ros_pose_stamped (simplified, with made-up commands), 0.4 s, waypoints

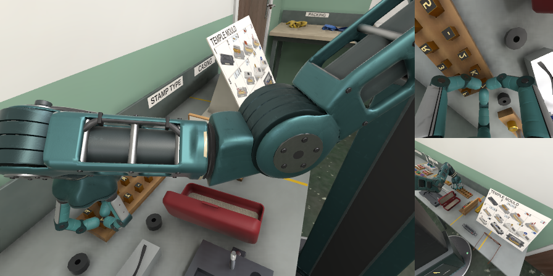R 457 -363 23, 5 -1 -100, 64 77 2, 11, tips 0 -14 136, 12 7 136, -12 7 136. Base. Camera 497 -52 395, -57 -57 -59, -71 71 0
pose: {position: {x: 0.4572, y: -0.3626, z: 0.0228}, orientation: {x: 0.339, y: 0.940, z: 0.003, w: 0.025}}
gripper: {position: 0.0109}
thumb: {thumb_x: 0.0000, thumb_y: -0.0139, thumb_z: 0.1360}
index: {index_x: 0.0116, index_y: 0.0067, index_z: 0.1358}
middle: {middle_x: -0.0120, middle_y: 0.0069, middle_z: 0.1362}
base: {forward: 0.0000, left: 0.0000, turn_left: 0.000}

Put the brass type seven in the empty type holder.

pose: {position: {x: 0.4367, y: -0.3602, z: 0.1000}, orientation: {x: 0.330, y: 0.942, z: -0.015, w: 0.067}}
gripper: {position: 0.0000}
thumb: {thumb_x: 0.0000, thumb_y: -0.0079, thumb_z: 0.1321}
index: {index_x: 0.0036, index_y: 0.0017, index_z: 0.1298}
middle: {middle_x: -0.0030, middle_y: 0.0009, middle_z: 0.1292}
base: {forward: -0.0001, left: 0.0000, turn_left: 0.000}
